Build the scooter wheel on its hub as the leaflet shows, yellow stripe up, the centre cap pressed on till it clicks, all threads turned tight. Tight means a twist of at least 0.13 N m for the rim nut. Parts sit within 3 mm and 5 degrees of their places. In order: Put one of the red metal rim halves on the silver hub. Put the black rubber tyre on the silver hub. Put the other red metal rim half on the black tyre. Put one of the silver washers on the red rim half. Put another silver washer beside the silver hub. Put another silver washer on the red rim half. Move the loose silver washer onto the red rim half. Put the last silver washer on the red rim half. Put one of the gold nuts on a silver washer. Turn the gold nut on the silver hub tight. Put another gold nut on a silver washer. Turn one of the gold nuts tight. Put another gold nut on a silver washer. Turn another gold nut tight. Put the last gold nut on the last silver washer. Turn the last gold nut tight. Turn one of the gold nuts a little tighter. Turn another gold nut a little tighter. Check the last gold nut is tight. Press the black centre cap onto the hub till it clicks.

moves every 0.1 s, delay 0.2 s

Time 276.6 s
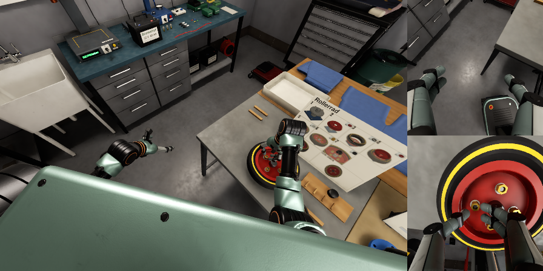C559 R581674325500600500585500447019t500482645i512518646m488518647e563628249 L448664335524579556592500461107t500563645i512439647m488438647e394612234

R500494489500449500500
R500495489500450500500
R500497488499449500500
R500499488499449500500
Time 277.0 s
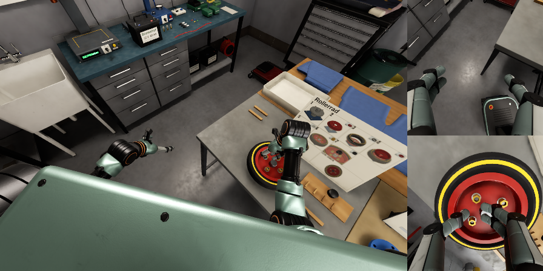C559 R581671322500600500597500523019t500481645i512518647m488518647e563629245 L448664335524579556592500461107t500563645i512439647m488438647e394612234

R500500488500449500500
R500501488500449500500
R500502488500448500500
R500503489500449500500
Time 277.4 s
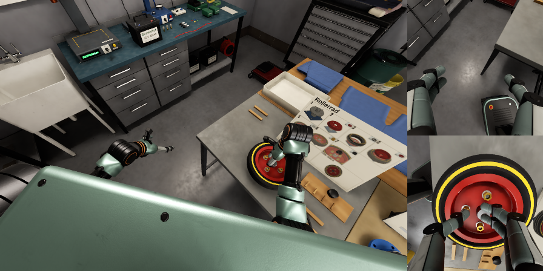C559 R581670317500600500553500584019t500481645i512518647m488518647e563630241 L448664335524579556592500461107t500563645i512439647m488438647e394612234

R500505489500451500500
R500506491500455500500
R500506493500461500500
R500507495500468500500
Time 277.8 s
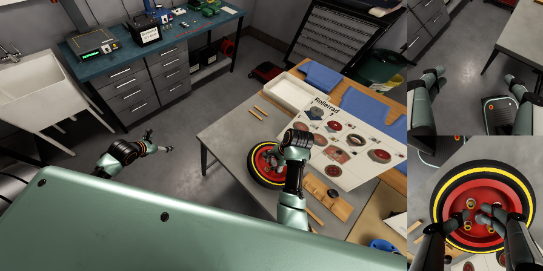C559 R581672312500600500480500598019t500481645i512518647m488518647e563631237 L448664335524579556592500461107t500563645i512439647m488438647e394612234

R500511496500480500500
R500514496500493500500
R500512497
R500508499500500500500
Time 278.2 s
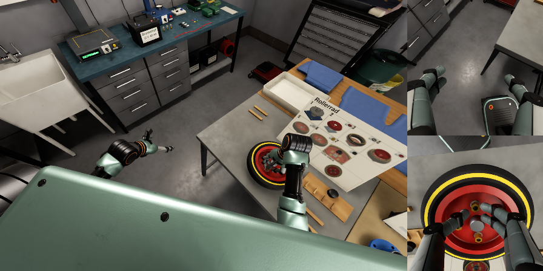C559 R580676310500600500437500578019t500481645i512518647m488518647e563631234 L448664335524579556592500461107t500563645i512439647m488438647e394612234

R500504499
R501502499
hold
hold
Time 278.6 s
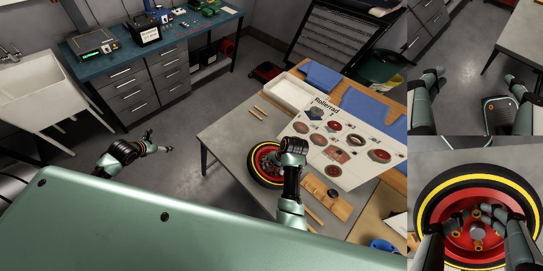C559 R580680310500600500436500577019t500481645i512518647m488518647e563632233 L448664335524579556592500461107t500563645i512439647m488438647e394612234

R500499499
hold
Rt500504500i500496500m500496500
Rt500505500i500495500m500495500
Rt500505500i500495500m500495500
R500499499500501500500t500505500i500495500m500495500
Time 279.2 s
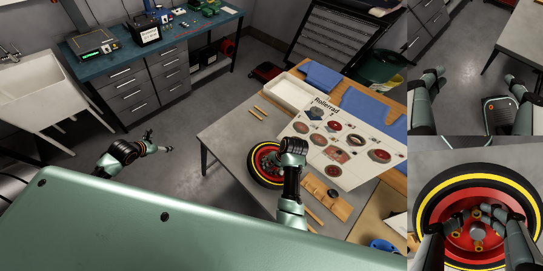C559 R581680310500600500436500577016t500483645i512516647m488516647e563632233 L448664335524579556592500461107t500563645i512439647m488438647e394612234

Rt500501500i500499500m500494500
R500499498500501500500m500494500
Rt500499499m500493499
R500500498500501500500t500501500i500498500m500495499
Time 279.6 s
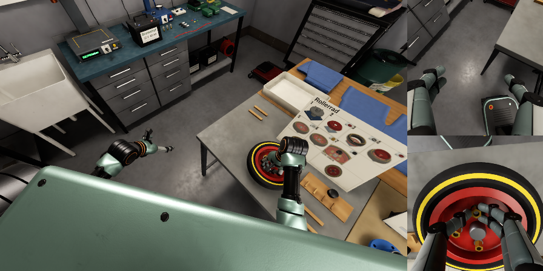C559 R580680310500600500437500578010t500486646i512514647m488512648e563631233 L448664335524579556592500461107t500563645i512439647m488438647e394612234

Rt500514494i500489496m500488495
R501499498500501500500t500526487i500480491m500480490
R501499498500503500500t500533479i500474486m500472484
R500499498500509500500
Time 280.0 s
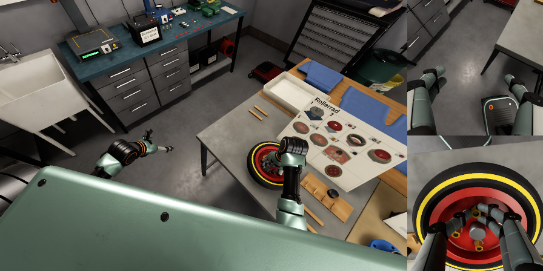C559 R580680310500600500438500579008t500487645i512513647m488510648e563631233 L448664335524579556592500461107t500563645i512439647m488438647e394612233

R500499498500515500500t500527484i500480490m500474486
R500499499500518500500t500526485i500482491m500475486
R500499499499519500500t500528483i500480490m500472484
R500499499499518500500t500531480i500477488m500469482
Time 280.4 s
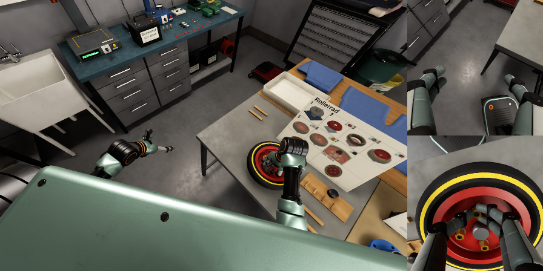C559 R580680310500600501452499588005t500488645i512510646m488511648e563632232 L448664335524579556592500461107t500563645i512439647m488438647e394612234

R500499499500516500500t500531481
R500499499500514500500i500478489
R500499499499511500500
R500499499499509500500
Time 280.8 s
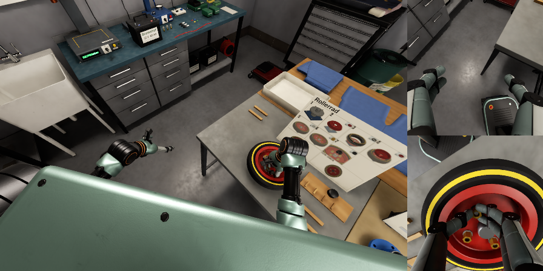C559 R580681310500600501475499597005t500488645i512509646m488511648e563632233 L448664335524579556592500461107t500563645i512439647m488438647e394612234

R500499499500506500500
R500499499500504500500
hold
hold
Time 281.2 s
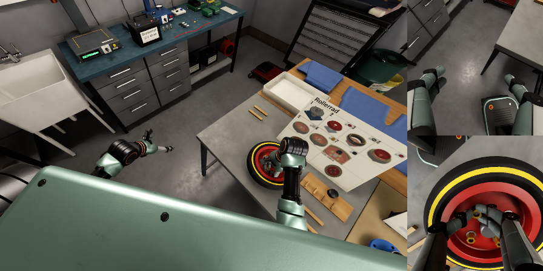C559 R580680310500600501486499599005t500488645i512509646m488511648e563632232 L448664335524579556592500461107t500563645i512439647m488438647e394612234

R500499499499506500500
R500499499499512500500
R500499499500512499500
R500499499500509499500
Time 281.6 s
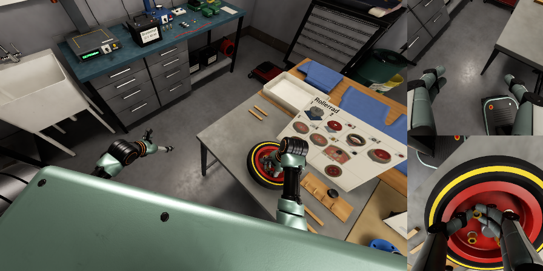C559 R580680310499600500492500600005t500488645i512509646m488511648e563632233 L448664335524579556592500461107t500563645i512439647m488438647e394612234

Ri500480489m500468481
hold
hold
R501499499499505500500
